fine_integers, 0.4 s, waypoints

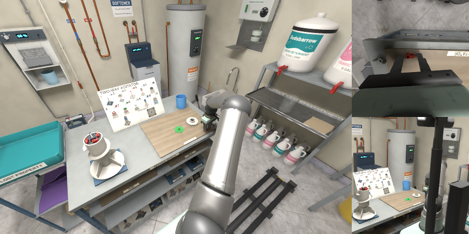R 481 -461 30, 0 0 -100, -12 99 0, 40. Base. Camera 4 105 736, 64 -41 -65, -54 -84 0
48134,-46140,2981,1828,-31344,40,4043,0,0,0

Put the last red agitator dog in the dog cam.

48143,-46140,2963,1830,-31344,40,43,-1,1,0
